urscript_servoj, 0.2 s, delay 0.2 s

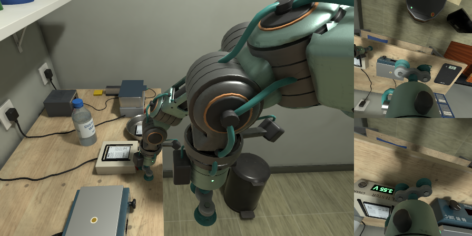R joints 113 -1 -22 83 -23 -18 -26, 636 -340 21, 20 0 -98, -49 87 -10, 40. L joints 141 -10 52 80 50 -57 3, 516 -42 313, 0 0 -100, 0 100 0, 40. Torso joints 701. Camera 577 150 619, -7 -80 -60, -100 7 3
servoj([1.9716, -0.0235, -0.3821, 1.4492, -0.3977, -0.3118, -0.4522]) # right
rq_move(0) # right
servoj([2.4591, -0.1658, 0.8996, 1.3922, 0.8712, -0.9985, 0.0461]) # left
rq_move(0) # left
set_torso([0.701])

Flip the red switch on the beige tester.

servoj([1.9751, -0.0240, -0.3837, 1.4601, -0.3977, -0.3020, -0.4569]) # right
servoj([2.4575, -0.1685, 0.8974, 1.3878, 0.8708, -1.0009, 0.0446]) # left
